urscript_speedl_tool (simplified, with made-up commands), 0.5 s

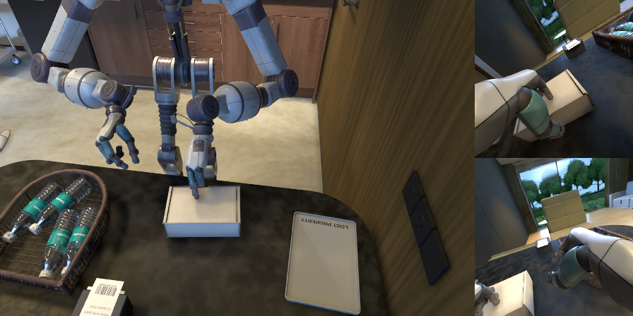R -345 735 740, 55 63 -54, -58 -17 -79, 10, tips 21 37 153, 23 79 155, 9 54 93. L -133 826 722, 0 99 -17, -1 17 99, 43, tips 21 -16 153, 21 -105 155, 8 -54 93. Base. Camera 910, 0 70 72, 100 0 0

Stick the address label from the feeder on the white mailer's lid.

right: speedl(in_tool([0.000, 0.000, 0.000, 0.00, 0.00, 0.00]), a=5)
right: rq_move(234)
right: set_thumb([0.000, 0.000, 0.000])
right: set_index([0.000, 0.000, 0.000])
right: set_middle([0.000, 0.000, 0.000])
left: speedl(in_tool([0.000, -0.016, -0.094, -0.13, 0.00, 0.00]), a=5)
left: rq_move(163)
left: set_thumb([0.000, 0.000, 0.000])
left: set_index([0.001, 0.005, 0.000])
left: set_middle([0.000, 0.000, 0.000])
set_base([0.000, 0.000, 0.000])
